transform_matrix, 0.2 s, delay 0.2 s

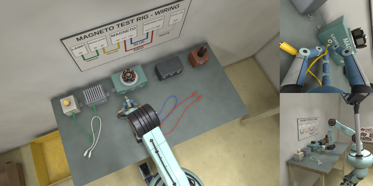R 518 55 861, 95 0 -32, 16 -87 47, 8, tips 0 -11 145, 11 6 145, -11 5 146. Base. Camera 179 115 2003, 29 -13 -95, -38 -93 1
matrix: 0.280 0.157 0.947 0.518 0.499 -0.867 -0.004 0.055 0.820 0.473 -0.321 0.861; gripper: 0.008; thumb: 0.000 -0.011 0.145; index: 0.011 0.006 0.145; middle: -0.011 0.005 0.146
base: 0.000 0.000 0.000

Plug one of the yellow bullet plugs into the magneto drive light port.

matrix: 0.347 0.179 0.921 0.525 0.496 -0.868 -0.018 0.056 0.796 0.463 -0.390 0.862; gripper: 0.000; thumb: 0.000 -0.002 0.141; index: -0.001 0.000 0.139; middle: 0.001 -0.003 0.139
